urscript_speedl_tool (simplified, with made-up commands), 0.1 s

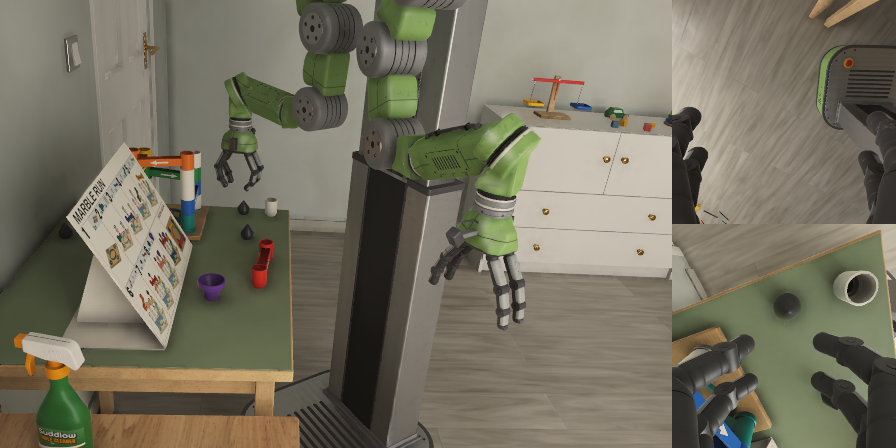R -215 583 1524, 0 100 -1, 97 0 -24, 45, tips 18 -30 146, 18 31 146, -18 31 147, -18 -31 147. L 268 476 823, 0 100 0, -58 0 81, 126, tips 18 74 147, 18 -74 147, -18 -74 147, -18 74 147. Base. Camera 688, 4 41 91, 100 -9 0

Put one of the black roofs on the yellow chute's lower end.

right: speedl(in_tool([0.036, 0.005, 0.058, 0.00, 0.01, 0.06]), a=5)
right: rq_move(163)
right: set_thumb([0.000, 0.000, 0.000])
right: set_index([0.000, 0.000, 0.000])
right: set_middle([0.000, 0.000, 0.000])
right: set_ring([0.000, 0.000, 0.000])
left: speedl(in_tool([0.000, 0.000, 0.000, 0.00, 0.00, 0.00]), a=5)
left: rq_move(0)
left: set_thumb([0.000, 0.000, 0.000])
left: set_index([0.000, 0.000, 0.000])
left: set_middle([0.000, 0.000, 0.000])
left: set_ring([0.000, 0.000, 0.000])
set_base([0.000, 0.000, 0.00])
